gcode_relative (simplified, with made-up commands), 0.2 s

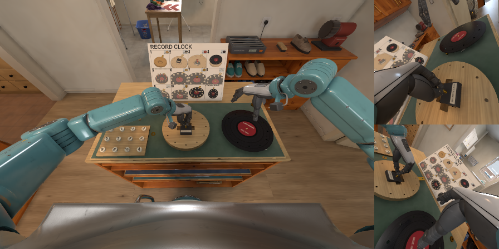R 463 -230 176, 0 0 -100, 86 51 0, 96, tips 15 -12 123, 21 106 124, 4 106 125. L 464 11 73, -5 -5 -100, -69 72 0, 0, tips 16 -43 123, 24 -53 125, 6 -49 124. Base. Head 0 55. Camera 121 0 551, 57 0 -82, 0 -100 0

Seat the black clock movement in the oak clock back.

T2 G91 G1 X1.7 Y-0.2 Z3.9 A0.3 B4.9 C-1.1 S17.0
T2 M100 (thumb) -0.1 13.9 1.2
T2 M100 (index) 1.3 -11.8 1.4
T2 M100 (middle) 0.0 -11.2 0.5
